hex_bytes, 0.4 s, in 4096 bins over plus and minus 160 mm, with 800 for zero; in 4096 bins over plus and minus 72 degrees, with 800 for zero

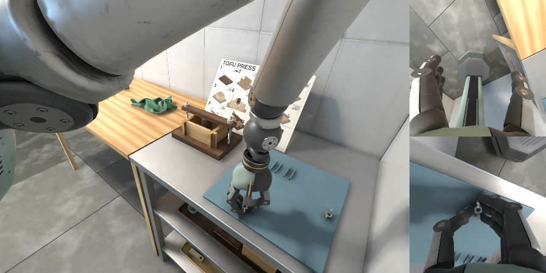R 113 456 350, -3 100 1, -97 -3 24, 13, tips 0 -15 144, 23 12 146, 0 16 146, -23 12 146. L -498 295 584, 0 100 0, 97 0 22, 126, tips 0 76 145, 23 -74 147, 0 -74 147, -23 -74 147. Base. Camera 483, 0 55 83, 100 0 0

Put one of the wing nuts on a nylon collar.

7C981578E7FF8047F2FFF8008687D88007B97EA80079A7D78007C67F1800800800800800800000800800800800800800800800800800800800800800800
